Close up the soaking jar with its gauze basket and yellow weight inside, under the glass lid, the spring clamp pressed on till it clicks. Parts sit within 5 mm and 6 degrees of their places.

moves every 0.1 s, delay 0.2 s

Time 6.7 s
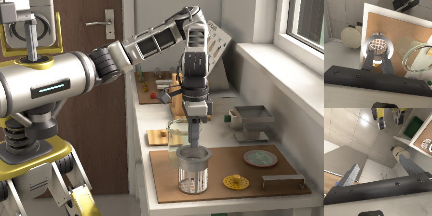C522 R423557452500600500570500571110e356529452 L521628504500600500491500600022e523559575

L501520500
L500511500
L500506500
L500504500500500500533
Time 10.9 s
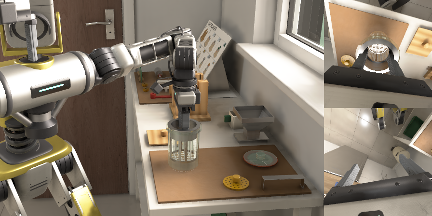C522 R423557452500600500570500571110e356529452 L516632536500600500491500600053e517581609

L500500500500500500490
L500501500500500500490
L500501500500500500491
hold
hold
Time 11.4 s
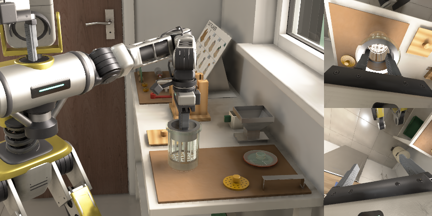C522 R423557452500600500570500571110e356529452 L516632536500600499491501600043e517582609

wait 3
L500493500
L501484499
L507475494
L516472488500500500510
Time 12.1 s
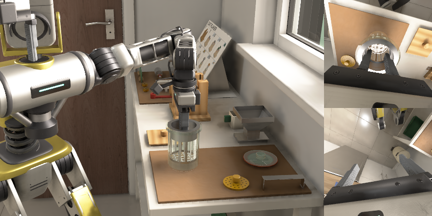C522 R423557452500600500570500571110e356529452 L516631536500600499491501600034e517581609

L527483479
L536497471
L539508469e511481467
L539514469500500499500e511487466
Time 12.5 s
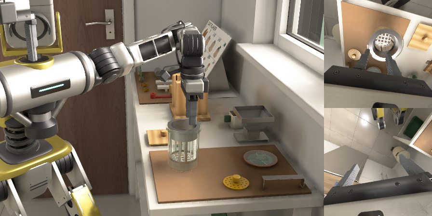C522 R423557452500600500570500571110e356529452 L523621531500600499491501600044e520575603

L537520470e511494465
L535526472
L530531477
L525534481500500499500
